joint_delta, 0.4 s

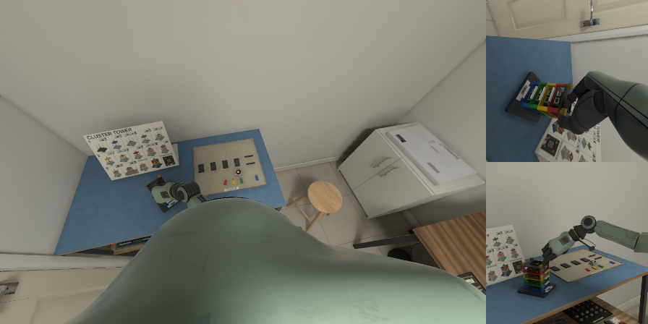R joints -26 -6 110 33 -57 -100, 498 304 156, 70 17 -69, -24 97 0, 11, tips 19 34 148, 21 78 150, 8 52 88, -13 49 79. Torso joints 826. Base. Camera 97 -14 941, 52 -11 -85, -20 -98 0

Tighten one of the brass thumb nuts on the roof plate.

R558535468611383353499t499500500i499500500m500501501r500499501 B500500500
